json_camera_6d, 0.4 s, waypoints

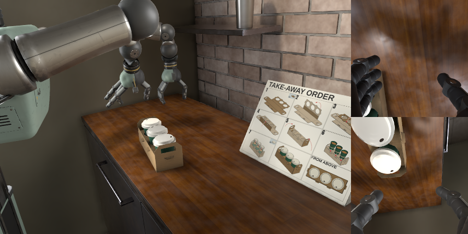R -169 -72 1132, -6 70 71, -95 19 -27, 84, tips 0 -52 145, 23 103 129, 0 49 146, -23 102 129. L -10 -92 1362, 8 93 36, 96 -16 21, 89, tips 0 54 145, 23 -54 147, 0 -53 147, -23 -52 147. Base. Camera 1452, -8 -93 -36
{"right": {"position": [-0.169, -0.072, 1.132], "rotation": [0.320, 0.689, -0.650, -0.945, 0.189, -0.265], "gripper": 0.084, "thumb": [0.000, -0.052, 0.145], "index": [0.023, 0.103, 0.129], "middle": [0.000, 0.049, 0.146], "ring": [-0.023, 0.102, 0.129]}, "left": {"position": [-0.010, -0.092, 1.362], "rotation": [-0.251, -0.329, 0.910, 0.965, -0.164, 0.206], "gripper": 0.089, "thumb": [0.000, 0.054, 0.145], "index": [0.023, -0.054, 0.147], "middle": [0.000, -0.053, 0.147], "ring": [-0.023, -0.052, 0.147]}, "base": [0.000, 0.000, 0.000]}

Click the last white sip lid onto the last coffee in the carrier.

{"done": true}
